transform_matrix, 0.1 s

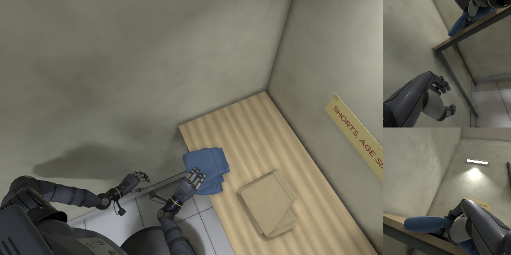R 510 32 836, 94 6 -34, 35 -20 92, 3, tips 16 32 125, 22 50 126, 6 51 126, -13 49 122, -28 88 110. L 340 243 662, 41 -19 -89, -91 0 -41, 36, tips 15 -21 124, 21 -72 126, 4 -72 125, -13 -73 122, -28 -75 109. Base. Camera 287 -238 1916, 32 34 -89, 60 -79 -9
right matrix: 0.008 0.345 0.938 0.510 0.978 -0.198 0.065 0.032 0.208 0.917 -0.339 0.836; gripper: 0.003; thumb: 0.016 0.032 0.125; index: 0.022 0.050 0.126; middle: 0.006 0.051 0.126; ring: -0.013 0.049 0.122; little: -0.028 0.088 0.110
left matrix: -0.084 -0.910 0.405 0.340 -0.981 0.005 -0.194 0.243 0.175 -0.414 -0.894 0.662; gripper: 0.036; thumb: 0.015 -0.021 0.124; index: 0.021 -0.072 0.126; middle: 0.004 -0.072 0.125; ring: -0.013 -0.073 0.122; little: -0.028 -0.075 0.109
base: 0.000 0.000 0.000

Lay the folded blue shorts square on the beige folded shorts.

right matrix: 0.002 0.394 0.919 0.513 0.971 -0.220 0.092 0.029 0.239 0.892 -0.383 0.858; gripper: 0.000; thumb: 0.020 0.071 0.107; index: 0.018 0.029 0.115; middle: 0.005 0.040 0.120; ring: -0.012 0.047 0.122; little: -0.028 0.089 0.110
left matrix: -0.084 -0.910 0.405 0.340 -0.981 0.005 -0.194 0.243 0.174 -0.414 -0.894 0.662; index: 0.021 -0.073 0.125; middle: 0.004 -0.073 0.126
